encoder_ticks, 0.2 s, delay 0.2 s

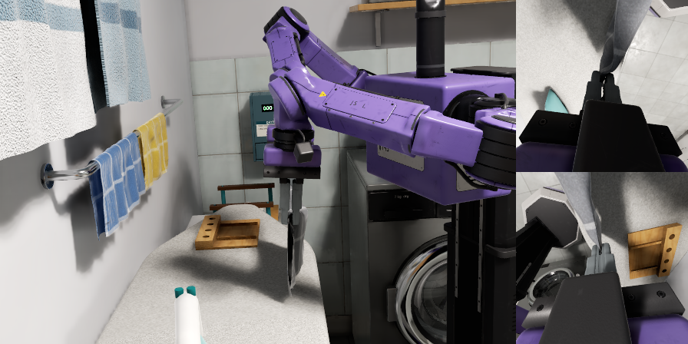R joints 136 11 63 106 -29 -81 30, 400 17 295, 8 -3 -100, 94 -33 8, 2. L joints 93 59 102 112 -43 -122 -14, 474 225 296, 8 -3 -100, -94 34 -9, 8. Torso joints 734. Base. Camera 802 1156 612, -28 -93 -23, -95 30 -7
3598,2179,2767,3255,1716,1123,2384,2,3109,2715,3207,3324,1556,655,1893,8,734,0,0,2048

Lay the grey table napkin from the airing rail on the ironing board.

3535,2192,2747,3232,1725,1145,2349,0,3093,2657,3166,3251,1573,626,1881,7,735,0,0,2048
